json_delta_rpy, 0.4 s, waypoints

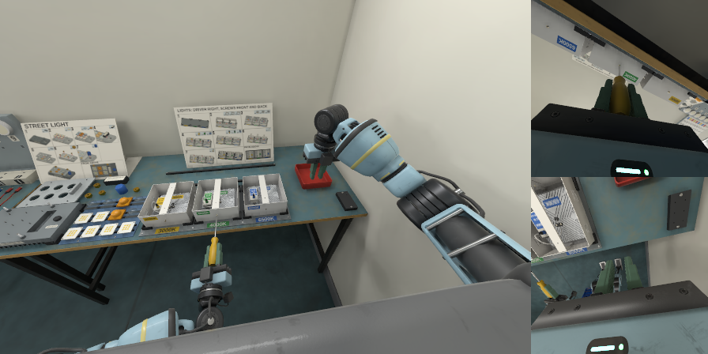R 557 -258 219, 0 1 -100, 0 -100 -1, 20. L 423 123 45, 100 0 0, 0 96 -26, 25. Base. Head -8 42. Camera 111 -11 638, 74 -10 -67, -14 -99 0

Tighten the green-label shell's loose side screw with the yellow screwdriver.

{"right": {"position": {"x": 0.6, "y": -0.2, "z": -1.2}, "rotation": {"roll": 0.0, "pitch": 0.1, "yaw": 0.0}}, "left": {"position": {"x": 4.1, "y": 0.3, "z": 0.8}, "rotation": {"roll": 54.0, "pitch": 0.0, "yaw": -0.5}, "grip": 0.00}, "base": {"forward": -0.1, "left": 0.0, "turn_left": 0.0}, "head": {"pan": -0.1, "tilt": -0.1}}
